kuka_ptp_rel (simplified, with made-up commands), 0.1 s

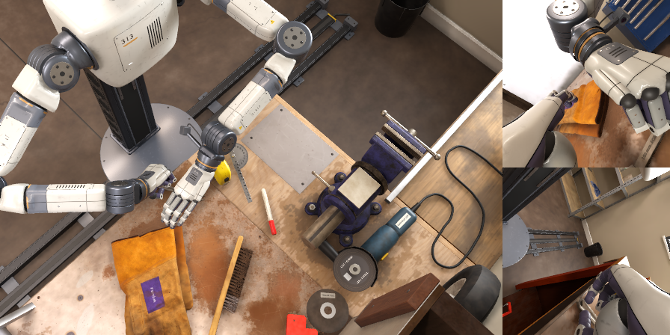R joints 31 70 -52 123 101 -55 -93, 375 -185 901, 34 23 -91, -50 87 3, 3, tips 17 33 106, 18 59 108, 7 43 70, -9 40 61, -21 39 56. L joints 81 12 -100 97 60 -26 11, 473 -189 959, 21 -28 -93, -5 95 -30, 96, tips 15 36 106, 21 -129 107, 4 -130 108, -12 -131 104, -30 -123 86. Torso joints 730. Base. Camera 843 -421 2329, -22 30 -93, 72 70 5

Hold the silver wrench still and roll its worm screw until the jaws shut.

R: GRIP(0.4)
R: SET_thumb({thumb_x 0.2, thumb_y 1.2, thumb_z -0.8})
R: SET_middle({middle_x 0.0, middle_y 0.1, middle_z -1.9})
R: SET_ring({ring_x 0.1, ring_y -0.1, ring_z -2.6})
L: PTP_REL {A1 -0.95, A2 -1.08, A3 0.40, A4 -0.55, A5 -1.55, A6 -0.59, A7 0.95}
